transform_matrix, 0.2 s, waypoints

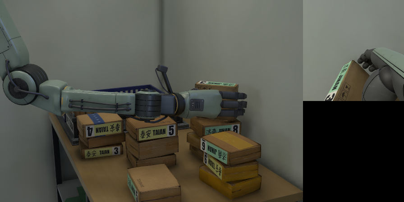R 730 -255 190, 78 60 -18, 61 -79 0, 115, tips 19 -30 138, 28 144 136, 5 143 139, -16 143 135. Base. Camera -22 -1221 521, 46 84 -27, 88 -48 -1
matrix: 0.142 0.608 0.781 0.730 0.106 -0.794 0.598 -0.255 0.984 -0.002 -0.178 0.190; gripper: 0.115; thumb: 0.019 -0.030 0.138; index: 0.028 0.144 0.136; middle: 0.005 0.143 0.139; ring: -0.016 0.143 0.135
base: 0.000 0.000 0.000

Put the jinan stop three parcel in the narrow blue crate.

matrix: 0.199 0.608 0.769 0.728 0.155 -0.794 0.588 -0.256 0.968 0.002 -0.252 0.192; index: 0.027 0.143 0.137; ring: -0.016 0.143 0.134
